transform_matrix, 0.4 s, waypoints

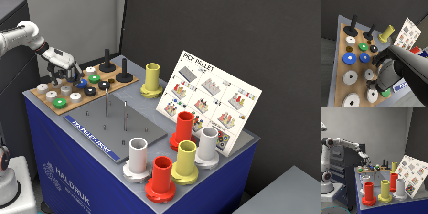R 427 415 75, 1 0 -100, 96 -27 0, 67, tips 21 22 177, 34 111 178, 9 110 178, -14 57 94, -30 55 85. Base. Camera 166 -1123 1053, 36 72 -59, 91 -41 6
matrix: 0.271 0.962 0.005 0.427 0.962 -0.271 0.002 0.415 0.004 0.004 -1.000 0.075; gripper: 0.067; thumb: 0.021 0.022 0.177; index: 0.034 0.111 0.178; middle: 0.009 0.110 0.178; ring: -0.014 0.057 0.094; little: -0.030 0.055 0.085
base: 0.000 0.000 0.000

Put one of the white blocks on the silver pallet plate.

matrix: 0.271 0.963 0.005 0.427 0.963 -0.271 0.002 0.414 0.003 0.004 -1.000 0.073; thumb: 0.022 0.022 0.177; index: 0.034 0.110 0.178; little: -0.029 0.055 0.085
